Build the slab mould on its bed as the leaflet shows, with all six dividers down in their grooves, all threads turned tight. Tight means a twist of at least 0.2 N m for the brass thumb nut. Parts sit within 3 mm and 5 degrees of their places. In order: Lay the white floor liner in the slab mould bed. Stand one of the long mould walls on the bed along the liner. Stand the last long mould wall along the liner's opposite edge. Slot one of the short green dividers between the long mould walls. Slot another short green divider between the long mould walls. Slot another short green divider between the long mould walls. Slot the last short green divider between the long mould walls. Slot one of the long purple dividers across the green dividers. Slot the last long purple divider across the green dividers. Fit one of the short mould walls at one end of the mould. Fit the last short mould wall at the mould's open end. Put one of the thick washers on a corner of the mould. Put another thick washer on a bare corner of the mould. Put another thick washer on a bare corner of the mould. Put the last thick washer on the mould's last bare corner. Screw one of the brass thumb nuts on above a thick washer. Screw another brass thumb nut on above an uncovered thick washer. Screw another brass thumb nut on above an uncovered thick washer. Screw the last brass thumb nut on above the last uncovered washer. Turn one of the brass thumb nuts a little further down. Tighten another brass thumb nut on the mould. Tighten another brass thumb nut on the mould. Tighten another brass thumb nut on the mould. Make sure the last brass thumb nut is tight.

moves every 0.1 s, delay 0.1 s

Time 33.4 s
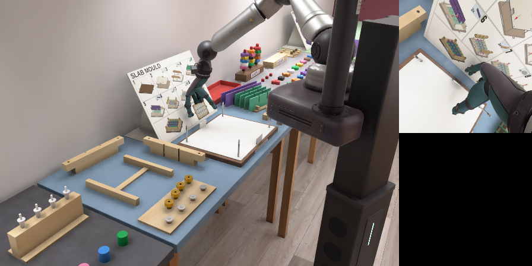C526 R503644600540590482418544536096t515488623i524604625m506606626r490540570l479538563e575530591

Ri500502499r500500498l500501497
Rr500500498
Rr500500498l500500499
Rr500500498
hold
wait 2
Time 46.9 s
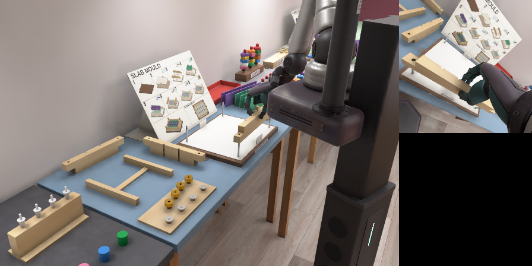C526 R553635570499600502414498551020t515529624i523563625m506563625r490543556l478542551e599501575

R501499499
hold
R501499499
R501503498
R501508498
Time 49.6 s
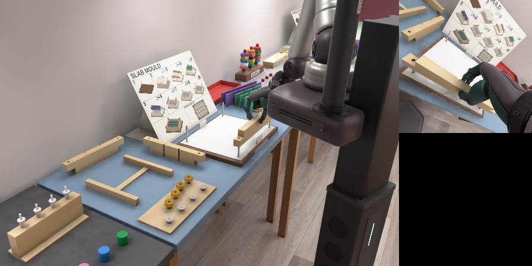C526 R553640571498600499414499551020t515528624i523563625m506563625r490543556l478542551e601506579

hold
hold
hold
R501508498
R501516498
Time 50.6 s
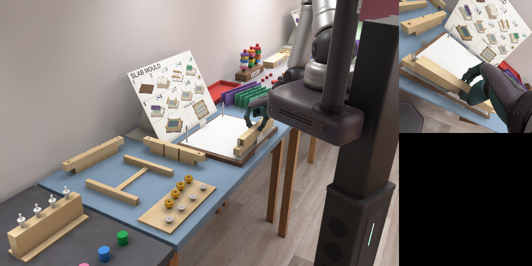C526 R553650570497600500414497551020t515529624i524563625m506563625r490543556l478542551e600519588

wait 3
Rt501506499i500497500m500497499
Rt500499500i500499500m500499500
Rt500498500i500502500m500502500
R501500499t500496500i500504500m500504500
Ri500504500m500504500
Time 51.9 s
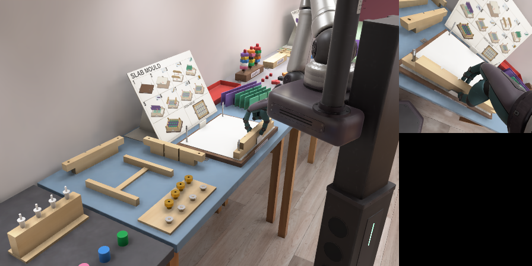C526 R553651570497600501414497551031t515524624i524570625m507570625r490541560l478540554e599520588

R501491499t500499501
R501477500r500499505l501500504
R504465507r500500502e515458470
R509460520
R517468535500501500500
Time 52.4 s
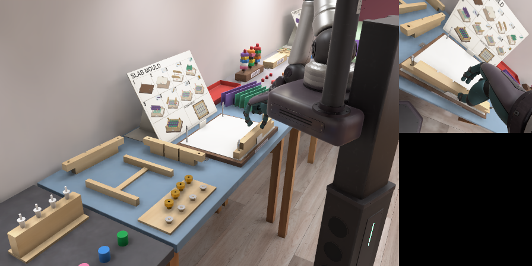C526 R554639574497600501414497551032t515523625i524570625m507570625r490540566l479539559e604508580

R523482547
R527495555500501500500
R528501558
R529503559501501501500
R528503558
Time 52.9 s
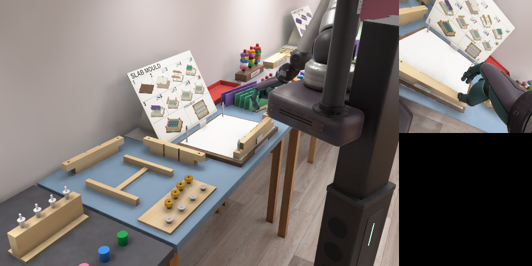C526 R564637596497600501415497552032t515523625i524570625m507570625r490540566l479539559e626507572

R528503558501502500500
R528503559501502500500e577568482
R529502559e566573482
R529502558e548569486
R528502557501501500500e529560493
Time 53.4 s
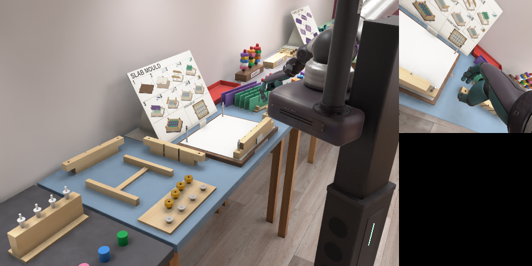C526 R576639623497600501416497554032t515523625i524570625m507570625r490540566l479539559e657535566

R526503557
R526503557501502500500
R526503557
R526505556
R526508556501501500500
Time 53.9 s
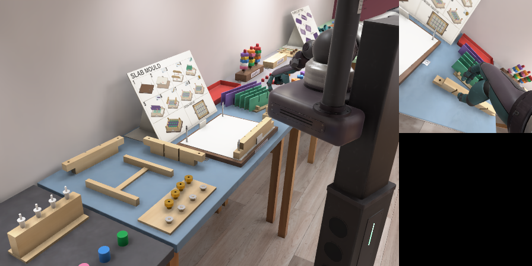C526 R588640649497600502417496555032t515523625i524570625m507570625r490540566l479539559e660555569

R522515547
R515522532501501500500e487533513
R508522516
R503514506
hold
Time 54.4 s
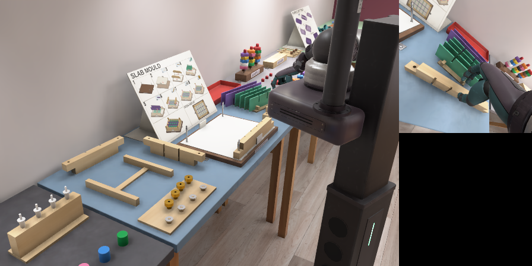C526 R594648664496600502417496556032t515523625i524570625m507570625r490540566l479539559e654568574

hold
hold
R500506499
R500513499
R499518498
R499517498
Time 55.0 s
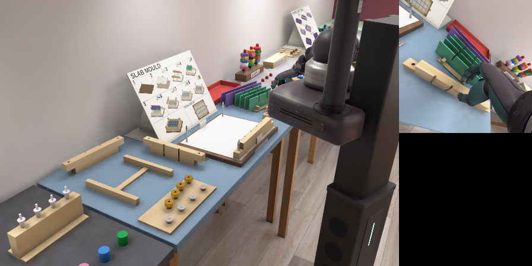C526 R594653664496600503417496556032t515523625i524570625m507570625r490540566l479539559e654570574

R499512498
R500505499
hold
hold
Rt500506500i499495500m500495500
hold
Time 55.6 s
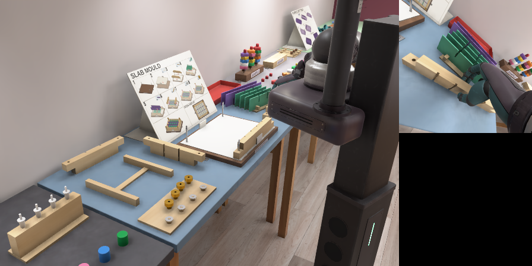C526 R594656664496600503417496556032t515523625i524570625m507570625r490540566l479539559e653572575

Rt500507500i500494500m500495500
Rt500506500i500495500m500495500
Rt500501500i500499500m500495500
Rt500504498i499498499m500498499
Rt500509497i499495498m499497498r500500499l500500499
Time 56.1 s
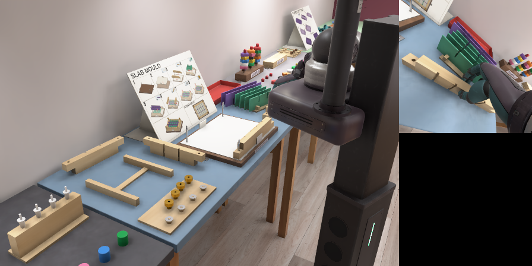C526 R594656664496600503417496556022t515528625i524565626m507564626r490540566l479539559e653572575

Rt501515495i499493498m499495497r500500497l500500497
Rt501515496
Rr500500497
Rt501513497i499493498m500494498r500500497l501501498
Rl501501498
Rr500500497l501501498
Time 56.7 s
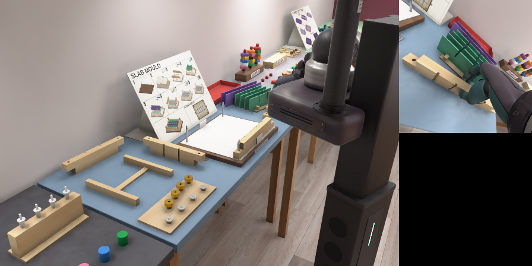C526 R594656664496600503417496556020t515530624i523564625m506565625r490540561l479540555e653572575

Rt501513496r500500497l500500498
R500496499
R500484499r500501498l500500498
R499469499
R498452497e508469495
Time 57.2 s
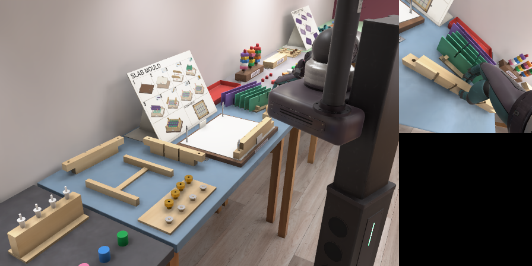C526 R594652664497600503417496556020t515530624i523564625m506565625r490541558l479540552e654569574

R493443493r499501499l500501499
R480449484
R466462474e502462496
R454479465r500501499
R449488462500499500500
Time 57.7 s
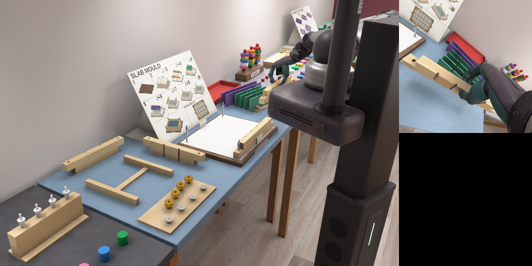C526 R584633656497600503417496556020t515530624i523564625m506565625r490542557l478541551e656552573

R447493460
R448494460500498500500e481465509
R448495460
R448495460
R447495460500499501500
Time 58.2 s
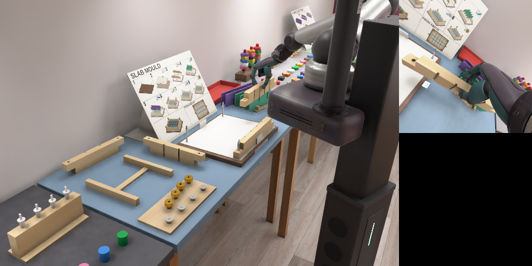C526 R561631639497600503416496554020t515530624i523564625m506565625r490542556l478541551e645534577

R447495459
R447495459499499500500
R447495459499499500500
R447495459
R448494460500499500500
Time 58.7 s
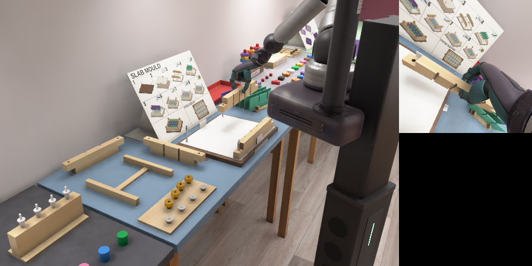C526 R535630619496600501415496553020t515530624i523564625m506565625r490542556l478541551e610509580

R448493461501499500500
R449494461
R449495461501499500500
R450498462
R459504469
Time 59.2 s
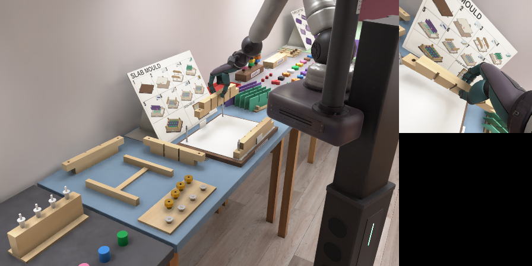C526 R513628602496600502415495552020t515530624i523564625m506565625r490542556l478541551e573498569

R471509477500499500500
R485508487
hold
hold
hold
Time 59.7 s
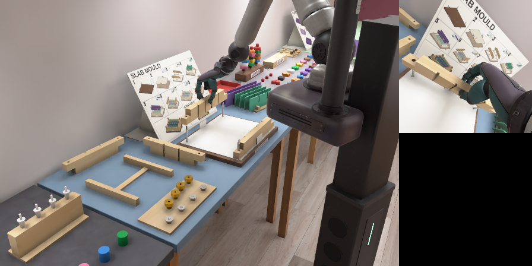C526 R507631597496600502414495551020t515530624i523564625m506565625r490542556l478541551e563499565

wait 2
R501504500
R502509500
R502512500
R501511500
R501506500
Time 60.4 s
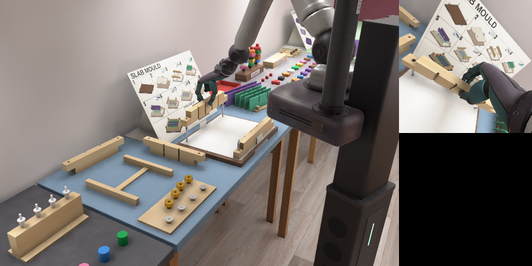C526 R507635598496600502414496551020t515530624i523564625m506565625r490542556l478541551e561502567

hold
hold
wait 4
R502499499
hold
hold
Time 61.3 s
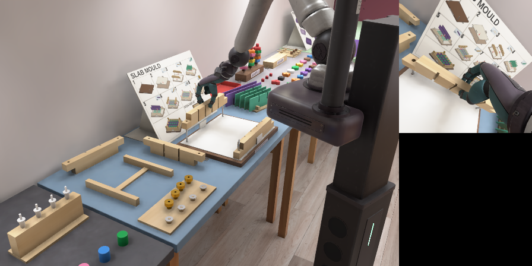C526 R507636598496600502414495551020t515530624i523564625m506565625r490542556l478541551e560503568

hold
R501503500
R501508500
R501510500
R501508500500501500500
R501505499
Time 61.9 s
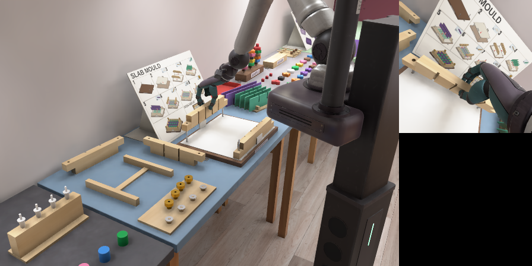C526 R507639598496600502414496552020t515530624i523564625m506565625r490542556l478541551e559505569

hold
hold
hold
hold
R500498499
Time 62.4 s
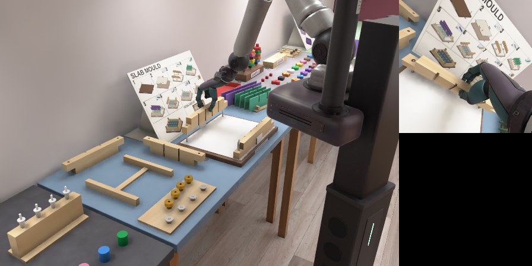C526 R507640598496600502415496552020t515530624i523564625m506565625r490542556l478541551e558506569

R500498500
hold
R500499500
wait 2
R502498500501500499500
hold
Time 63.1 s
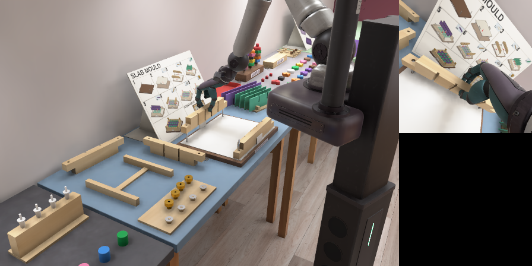C526 R507640598496600502415496552020t515530624i523564625m506565625r490542556l478541551e557506569

R502498499
R501499499501500500500
hold
R501499499
hold
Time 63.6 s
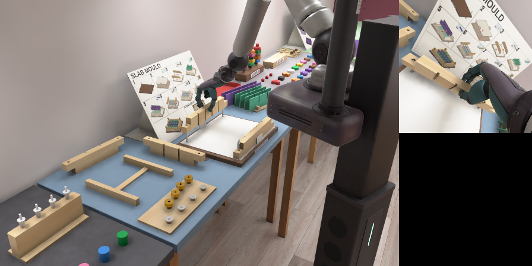C526 R507640598497600504415496552020t515530624i523564625m506565625r490542556l478541551e556506568

hold
hold
R501507499t501512497m500493497r500501499
R501516500
R501523500499500500500
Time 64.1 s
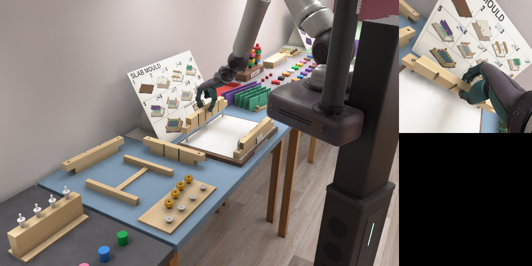C526 R507642597497600504415496552020t515530624i523564625m507564625r490543556l478541551e555508569

R501524500499500501500
R502520499
R502514499
R502507499
hold
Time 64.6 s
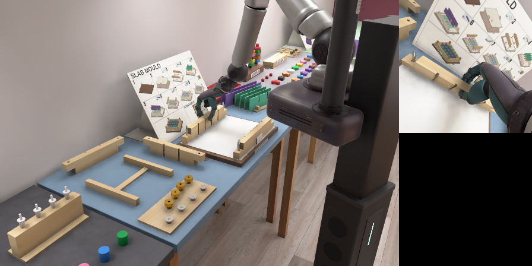C526 R507650597497600503415496552020t515530625i523564625m507564625r490543556l478541551e552515573

hold
R501500500t501510498i500495499m499495498
Rt500503499i500498499m500498499
Rt500499500i500501500m500501500
Rt500497500i500503500m500503500
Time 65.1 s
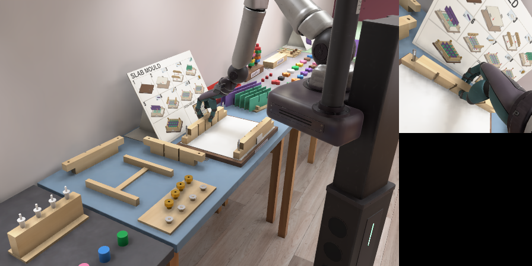C526 R507651598496600503415495552021t515529625i524564625m506565625r490543556l478541551e552515573

Rt500495500i500505500m500505500
Rt500494500i500506500m500506500r500498504l500499502
Rt500496500i500503500m500503500r500499504l500498505
Rr500498507l500499504
hold
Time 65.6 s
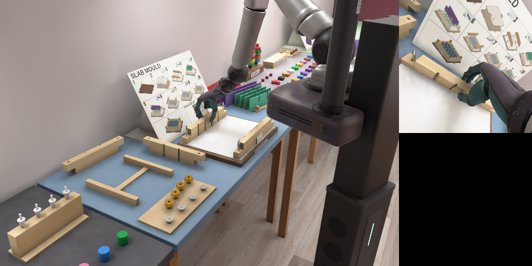C526 R507651598496600503415496552033t515523625i524570625m507571625r490541560l478540555e552515573

Rr500500504l500500502
R501497500r500500502
R502484500t500501500r500500502
R504470502r500500502l501500502
R513460511500501501500r500500502
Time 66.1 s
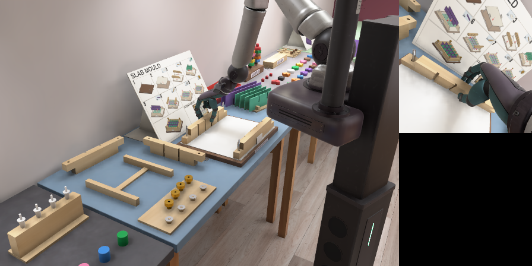C526 R507648598496600503415495552032t515523625i524570625m507570625r490541565l478540557e554511572

R525462522500502501500
R537475535501503502500l500500501
R544489542501504502500
R548499546501504502500l500499501
R549502546501505502500
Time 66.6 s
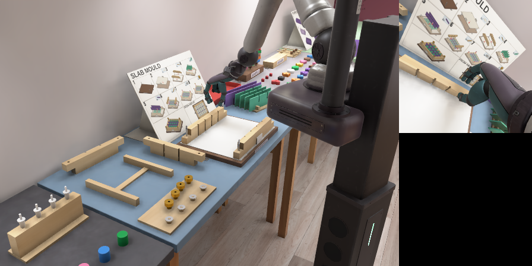C526 R522637613494600504417493556032t515524625i524570625m506570625r490541566l479539559e575506577

R549502546502505502500
R549502546502505503500e555516516
R549502546502505503500e559520514
R548503546501504502500e563524511
R548502545502504502500e564527508
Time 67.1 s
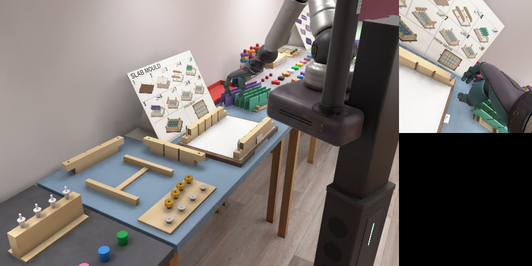C526 R543638634491599507422489561032t515524625i524570625m506570625r490541566l479539560e601513584

R548502546502505502500e554526505
R549502546502505502500
R548503546502505502500
R547503545502504502500
R545505542502504502500
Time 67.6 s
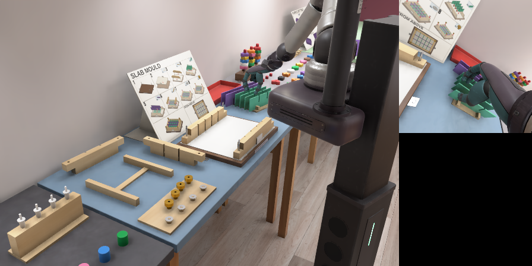C526 R562639653489599510426485566032t515524625i524570625m506570625r490541566l479539560e613522587

R537509534502503501500e501520509
R528513524501503501500
R515510513
R507505505
hold
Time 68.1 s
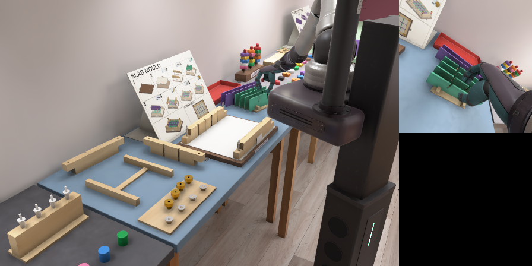C526 R575644666487599511430483569032t515524625i524570625m506570625r490541566l479539560e614528590

R500499499
hold
Rt500506500i500494500m500495500
R499500499i500489500m500489500
R499501499501500500500t500506500i500495500
Rt500505500i500494500m500495500
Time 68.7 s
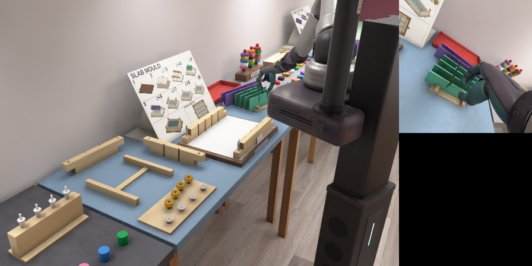C526 R575644667488599512430483569020t515528625i524563626m507563625r490541566l479539560e614529590

R500501499t500505500m500498500
R500501499t500503499m500499500
R499502498t501507498i499496499m500496499r500500498l500501498
R499501498501501500500t500501500i499500500m500499500r500499500l501500500
R499502498i500501500m500501500
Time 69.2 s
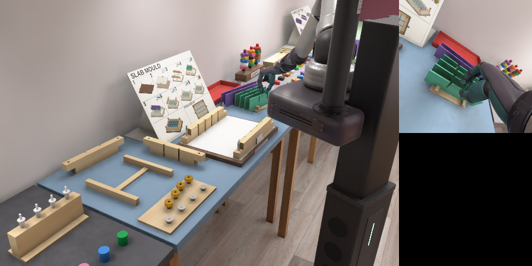C526 R574645667488598513430482569008t516536624i523558625m507558625r490541565l478539559e615530590

R500505499r500500501l500500501
R500509499
R500512499
R500512499
hold
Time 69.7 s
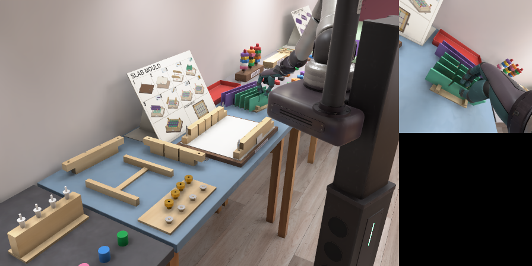C526 R574649667488598513430482569011t515534625i524560625m507560625r490540566l478539559e616533591

R500503498
hold
hold
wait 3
R499500498m500499501
hold
